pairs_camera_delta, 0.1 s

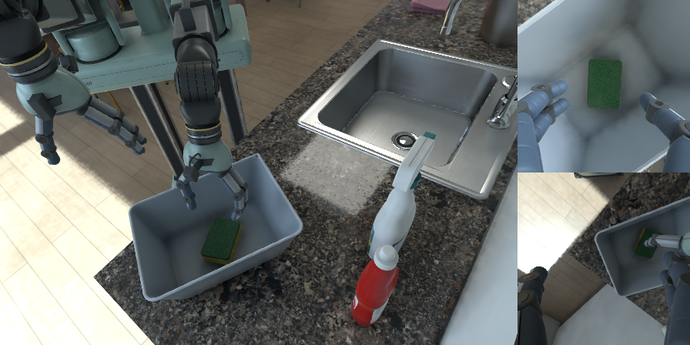R -272 -38 536, 14 64 75, 99 -16 -4, 126, tips 0 -75 146, 12 74 147, -12 74 147. L -88 67 635, 4 86 50, -96 -11 26, 80, tips 0 49 146, 12 -48 147, -12 -48 147. Camera 639, -13 -64 -75

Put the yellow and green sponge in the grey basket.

R: position x=+0 y=+0 z=+0 | L: position x=-2 y=-52 z=-27 rotation rx=+0.1 ry=+0.0 rz=+0.0 grip=+1 thumb thumb_x=+0 thumb_y=+1 thumb_z=+0 index index_x=+0 index_y=+0 index_z=+0 middle middle_x=+0 middle_y=+0 middle_z=+0
